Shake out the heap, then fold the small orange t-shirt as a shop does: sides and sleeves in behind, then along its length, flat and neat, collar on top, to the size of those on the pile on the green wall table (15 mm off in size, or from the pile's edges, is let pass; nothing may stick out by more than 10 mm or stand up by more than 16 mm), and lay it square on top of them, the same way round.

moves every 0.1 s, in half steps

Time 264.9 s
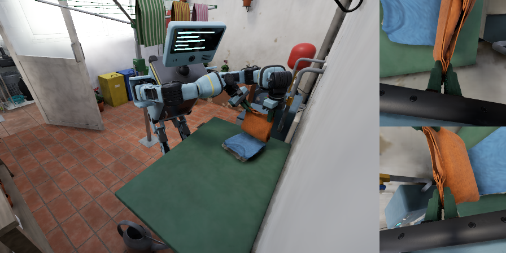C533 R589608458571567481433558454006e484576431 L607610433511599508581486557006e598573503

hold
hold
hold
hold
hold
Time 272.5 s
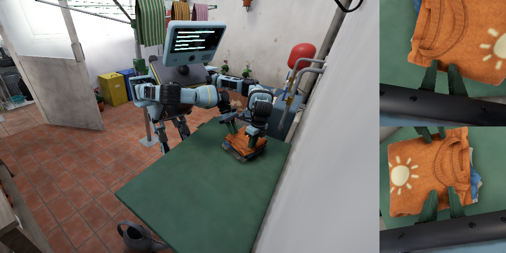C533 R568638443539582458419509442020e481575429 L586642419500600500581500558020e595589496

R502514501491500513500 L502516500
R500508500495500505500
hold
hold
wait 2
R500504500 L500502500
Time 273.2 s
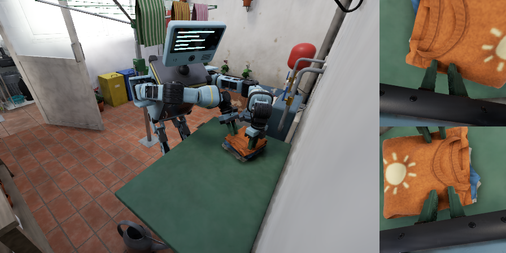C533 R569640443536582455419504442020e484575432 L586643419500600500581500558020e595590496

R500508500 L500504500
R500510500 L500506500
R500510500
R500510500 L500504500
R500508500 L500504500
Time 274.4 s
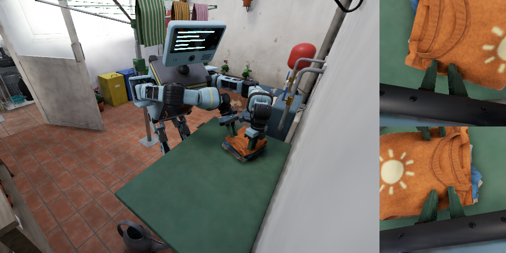C533 R569642443536582455419504442020e485577432 L586644419500600500581500558020e595590496

R497496497 L497502497
R495498497 L495502495
R495500495 L495500495
R495500495 L495500495
R495500495 L495500495
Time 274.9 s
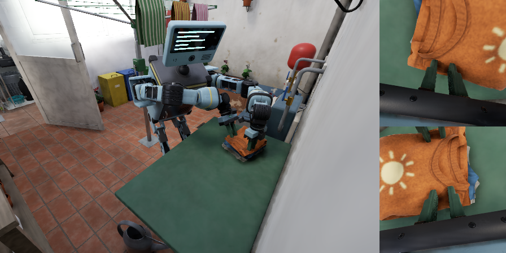C533 R567642442536582455419504442020e483576431 L585644418500600500581500558020e594591495

R495500495 L493500496
R495500495 L493500496
R495500495 L495500495
hold
hold
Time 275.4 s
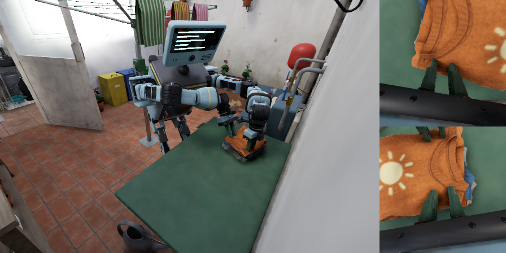C533 R566642441536582455419504442020e482576430 L584644417500600500581500558020e593591494

hold
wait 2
R498502499 L498502499
R495502497 L495502495
R495502495 L493502496
R494500493 L493500496
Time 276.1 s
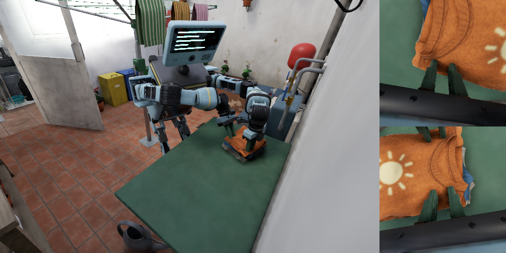C533 R565642440536582455419504442020e482576429 L583644417500600500581500558020e592591493

R493500496 L493500496
R493502496 L492502494
R495502495 L493502496
R495502495 L495502495
R495500495 L495502495
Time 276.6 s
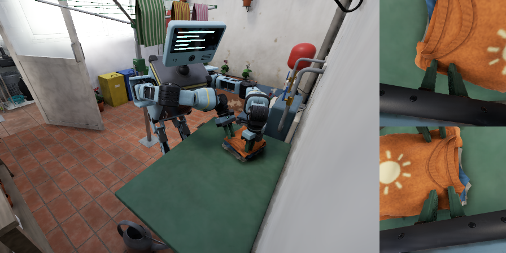C533 R564642439536582455419504442020e480576428 L581645415500600500581500558020e591591492

R495500495 L495502495
R495500497
L498500499
hold
hold
hold
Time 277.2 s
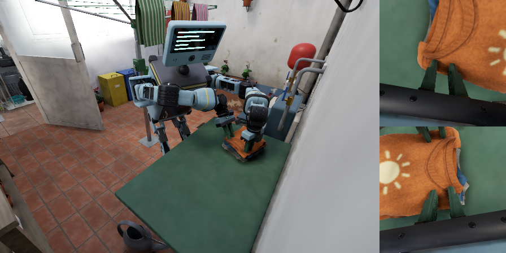C533 R563642439536582455419504442020e479576427 L581645415500600500581500558020e590591491

R502490500 L500490500
R502478500500502502500 L500478500
R503466503500502500500 L505464503
R508458508501500498500e498474509 L508456508
R517452516503500495500 L518448514
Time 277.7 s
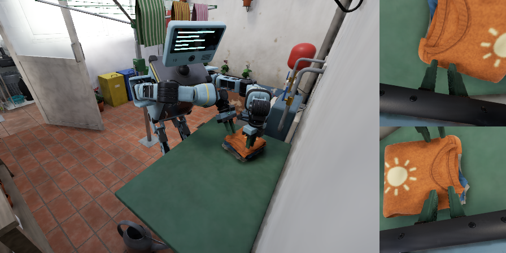C533 R564635439536582455418504442020e479573428 L582638416500600500581500558020e590588492

R525448525506500492500 L528444520
R531454531508500490500 L536448526
R535462532508500490500 L536458528
R534472528506500490500 L536468526
R527482524504500493500 L530480521
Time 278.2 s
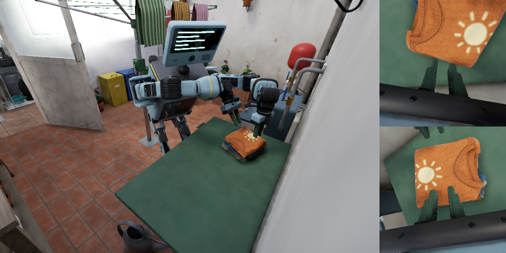C533 R572624447543581460419515443020e482570432 L591625423500600500581500558020e596582498

R516492513503500495500 L516492513
R505498505 L505498503
L500500500
hold
R498500499 L500500500500500500505
R485496500502496501500 L502500501500494500500
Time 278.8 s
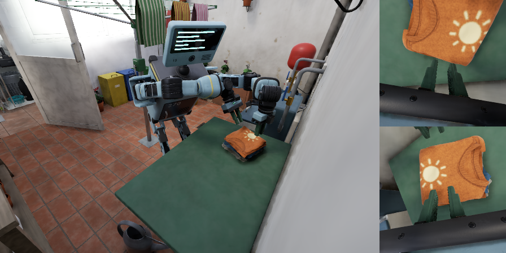C533 R574623448544581461419517443020e483570433 L592624424500600500581500558020e597581499

R472490503502492501503 L505498503500488500511
R464486503503490503500 L505496505500484500500
R457486503503488503500 L506498507500482500506
R452486500503488505500e455484477 L508498508500480500500
R450486496503486505500 L508498508500478500505
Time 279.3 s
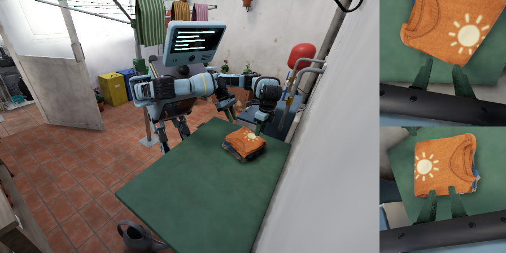C533 R564620449545583468425516436023e474567427 L594624425500600500572500569037e599581501

R447482495503484505500 L509498510500478500500
R444482492503484505500 L509500510500476500506
R443484488506484507500 L509500510500474500500
R442484484506484507503 L507502511500474502506e507490513
R439484481504482507500e432500476 L507502513500472502500e510494514
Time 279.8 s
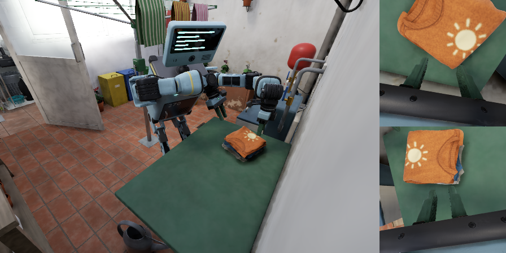C533 R550616447546586477433516427023e458566420 L596624427500600500556500583053e601580504

R441482478503482505500 L507502513500472500505
R442482474505482505500 L507502513500472500500
R441488470506482507500 L506506515500470500506
R443486465504482507500 L506506515500470500500
R445486463504482507500 L506506515500470500505
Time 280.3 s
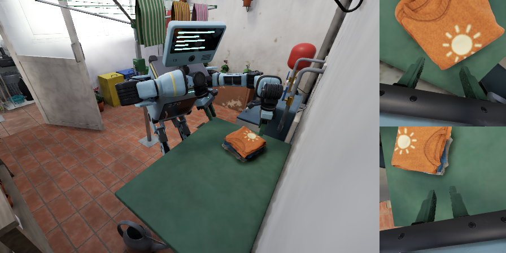C533 R532611439544589489447515416026e439569415 L598625432500600500529500596065e604580508

R449488462505484505500 L504508515500470500500
R450490459505486505503e443512496 L503508518500470500506
R452490457503486505500 L503510518500470502500
R456490458503486505500 L502510516500470502506
R461492460503486505500 L502512516500470500500
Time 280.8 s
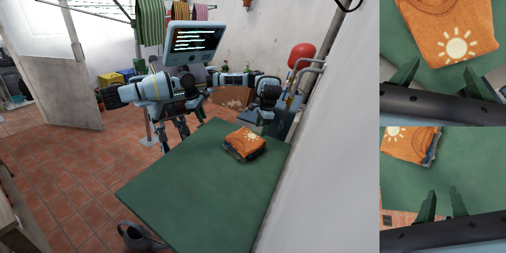C533 R519608429541591499459517410026e424573413 L599627436500600500501500600082e608581512

R465492461503488505504 L502512516500472500505
R468494465503490503500 L503512518500472500500
R476496469501492504500 L500512516500474500506
R485498481500494502500 L498514517500474500500
L498514517500474502506
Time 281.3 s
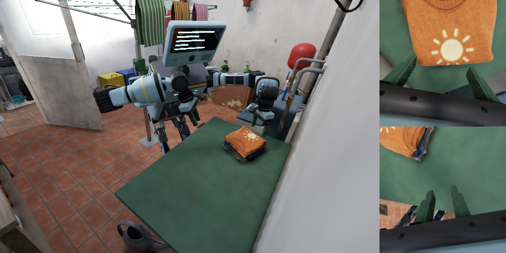C533 R512606420538592504467518407030e418576413 L599630440500600500475500597093e611582516

L500514516500476502500
L500512515500478500505
L497512513500480500500
L497510513500482500506
L499510513500484500500
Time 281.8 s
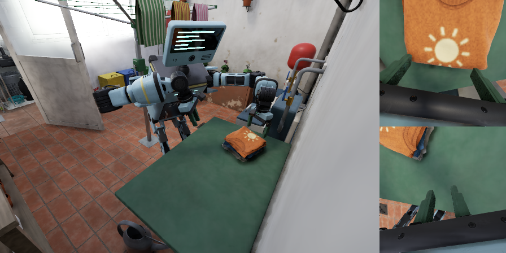C533 R511607420538592504467518407030e417576413 L598634444500600500456500590110e613584520

Re498500500 L500510508500486500500e504496509
L499506504500492500500
hold
hold
hold
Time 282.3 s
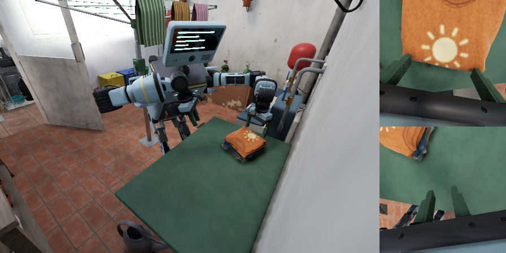C533 R511607420538592504467518407030e417576413 L598635446500600500450500587110e613583521

L500508500
L498514500
L498520500
L498522500
L498524500
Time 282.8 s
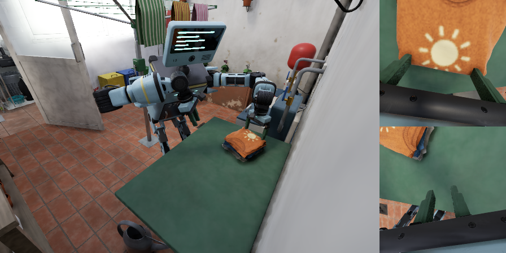C533 R511607420538592504467518407030e417576413 L598639446500600500450500587110e614585521

L498522500
L498520500
L498518499
hold
L500504500
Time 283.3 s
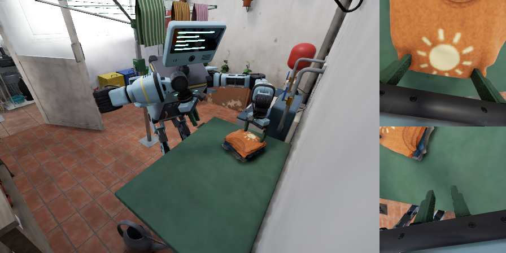C533 R511607420538592504467518407030e417576413 L597643446500600500450500587110e614587521

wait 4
L500504500
hold
L500504500
L500504500
L500504500
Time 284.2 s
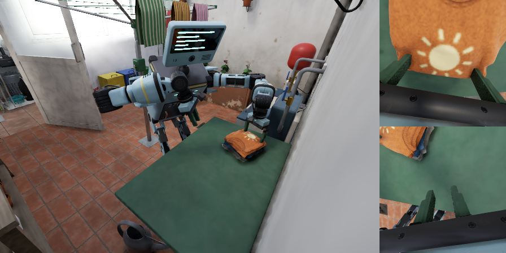C533 R511607420538592504467518407030e417576413 L597644446500600500450500587110e614588521

L500504500
hold
L500504500
L500506500
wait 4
L502504500
L502504500500498500500
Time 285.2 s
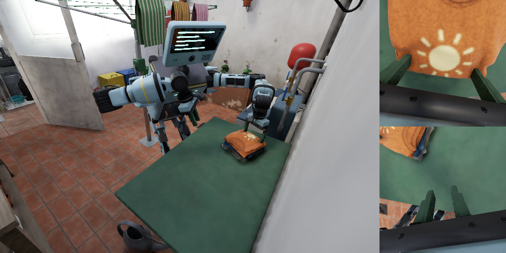C533 R511606420538592504467518407030e417576413 L597644446500600500450500587110e614588521

L502504500500496500500
L502504501500494500500
L502504501500494500500
L502506501500494500500
L502504501500494500500
